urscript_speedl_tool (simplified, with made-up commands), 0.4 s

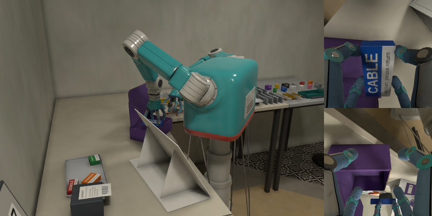R 53 611 1663, -26 85 -46, 32 -38 -87, 80, tips 0 -47 123, 46 0 123, 0 46 123, -47 0 123. L -44 587 1420, 0 100 1, 36 1 -93, 61, tips 0 37 123, 37 0 123, 0 -37 122, -37 0 123. Base. Camera 1538, 0 34 94, 100 1 0

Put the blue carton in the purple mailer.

right: speedl(in_tool([0.000, 0.000, 0.000, 0.00, 0.00, 0.00]), a=5)
right: rq_move(94)
right: set_thumb([0.000, 0.000, 0.000])
right: set_index([0.000, 0.000, 0.000])
right: set_middle([0.000, 0.000, 0.000])
right: set_ring([0.000, 0.000, 0.000])
left: speedl(in_tool([0.106, -0.234, 0.045, 0.00, 0.00, 0.13]), a=5)
left: rq_move(163)
left: set_thumb([0.000, 0.000, 0.000])
left: set_index([0.000, 0.000, 0.000])
left: set_middle([0.000, 0.000, 0.000])
left: set_ring([0.000, 0.000, 0.000])
set_base([0.000, 0.000, 0.000])
